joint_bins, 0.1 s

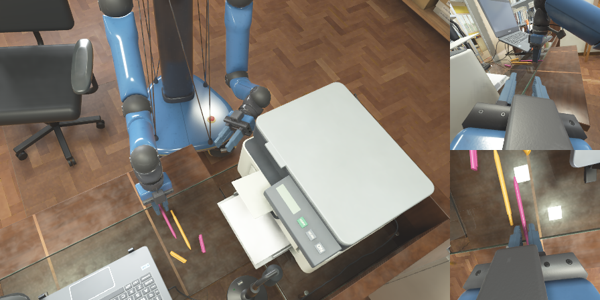R joints -2 53 72 4 -110 -12, 730 -175 15, 27 7 -96, 27 -96 0, 17. L joints -1 11 123 53 -65 -59, 586 54 84, 68 -73 -9, -70 -60 -39, 36. Torso joints 382. Camera 1143 -147 1077, -47 17 -87, 23 97 7

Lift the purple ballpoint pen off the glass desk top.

128 128 127 128 129 128 0 128 128 128 128 128 128 98 128
